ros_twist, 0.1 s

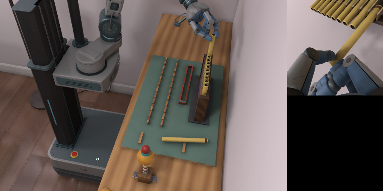R 614 8 1142, 62 -66 -42, 73 68 1, 13, tips 0 -13 158, -23 0 94, 0 19 158, 17 0 122. Base. Camera 552 -1054 1877, -14 67 -73, 98 21 1

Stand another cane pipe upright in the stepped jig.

twist: {linear: {x: 0.005, y: 0.010, z: -0.166}, angular: {x: 0.06, y: 0.00, z: -0.59}}
gripper: {position: 0.000}
thumb: {thumb_x: 0.000, thumb_y: 0.000, thumb_z: 0.000}
index: {index_x: 0.000, index_y: 0.000, index_z: 0.000}
middle: {middle_x: 0.000, middle_y: 0.000, middle_z: 0.000}
ring: {ring_x: 0.000, ring_y: 0.000, ring_z: 0.000}
cmd_vel: {linear: {x: 0.000, y: 0.000}, angular: {z: 0.00}}
